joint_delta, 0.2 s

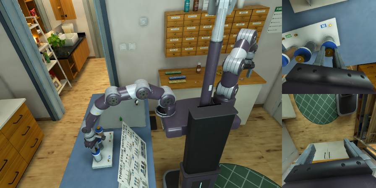R joints 48 1 32 94 1 53 -48, 297 -420 427, 0 0 -100, 0 100 0, 94. L joints 95 59 21 61 0 38 -31, 15 705 151, 0 -1 -100, -90 43 0, 27. Torso joints 941. Base. Camera -720 404 1111, 81 -5 -59, -10 -99 -6

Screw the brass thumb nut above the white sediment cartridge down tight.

R499501500500500500501500 L499504497494503502228495 B500500500
